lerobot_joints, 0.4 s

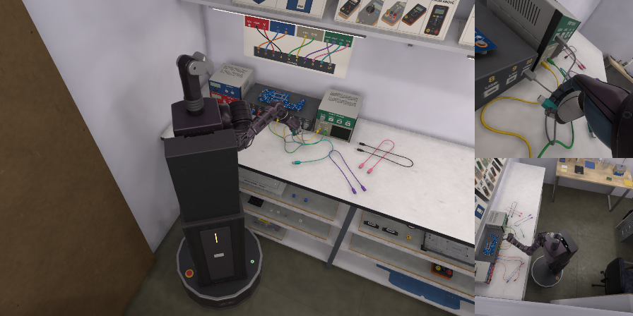R joints 23 -1 56 94 -48 -79 60, 335 -500 867, 12 -7 -99, -47 -88 1, 9, tips 13 31 104, 17 53 106, 3 52 106, -11 45 103, -23 46 92. Torso joints 765. Base. Camera -866 -10 2125, 65 -10 -76, -18 -98 -3
{"j1.pos": 22.9, "j2.pos": -1.4, "j3.pos": 55.8, "j4.pos": 94.1, "j5.pos": -48.4, "j6.pos": -79.1, "j7.pos": 60.2, "grip.pos": 11, "thumb_x.pos": 12.9, "thumb_y.pos": 30.6, "thumb_z.pos": 103.7, "index_x.pos": 17.1, "index_y.pos": 52.9, "index_z.pos": 105.7, "middle_x.pos": 3.2, "middle_y.pos": 51.8, "middle_z.pos": 106.0, "ring_x.pos": -10.6, "ring_y.pos": 45.4, "ring_z.pos": 102.7, "little_x.pos": -23.1, "little_y.pos": 46.2, "little_z.pos": 92.0, "t1.pos": 765.4, "forward.pos": 0.0, "left.pos": 0.0, "turn_left.pos": 0.0}

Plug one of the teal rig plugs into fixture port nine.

{"j1.pos": 29.8, "j2.pos": -1.8, "j3.pos": 61.4, "j4.pos": 83.7, "j5.pos": -59.6, "j6.pos": -75.7, "j7.pos": 71.8, "grip.pos": 0, "thumb_x.pos": 14.9, "thumb_y.pos": 48.1, "thumb_z.pos": 97.2, "index_x.pos": 17.1, "index_y.pos": 40.4, "index_z.pos": 101.7, "middle_x.pos": 3.2, "middle_y.pos": 44.3, "middle_z.pos": 103.0, "ring_x.pos": -10.5, "ring_y.pos": 45.1, "ring_z.pos": 102.2, "little_x.pos": -23.1, "little_y.pos": 46.8, "little_z.pos": 92.0, "t1.pos": 765.5, "forward.pos": -0.1, "left.pos": -0.2, "turn_left.pos": 0.0}
